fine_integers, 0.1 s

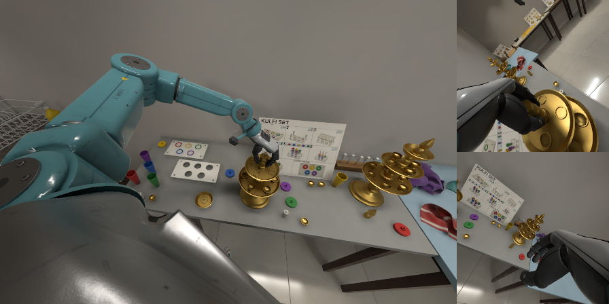R 408 -352 417, 1 0 -100, 98 20 1, 30, tips 15 25 124, 24 70 125, 6 70 125. L 470 186 255, 0 0 -100, -43 90 0, 20, tips 16 -29 124, 23 -64 125, 6 -64 125. Base. Head 39 46. Camera 90 51 699, 55 44 -72, 63 -78 0
40843,-35226,41723,19860,24312,126,3010,1498,2469,12435,2366,6970,12537,615,6986,12493,47036,18557,25473,6944,-30636,-64,2002,1563,-2903,12430,2349,-6369,12540,637,-6440,12480,0,0,0,6754,7973

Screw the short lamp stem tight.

40909,-35305,41728,19865,24311,125,3029,1476,2554,12376,2369,6990,12513,616,6968,12486,47038,18558,25473,2066,-31352,-64,483,1555,-4474,12006,2219,-5611,12339,574,-5804,12243,3,7,1,6742,7973
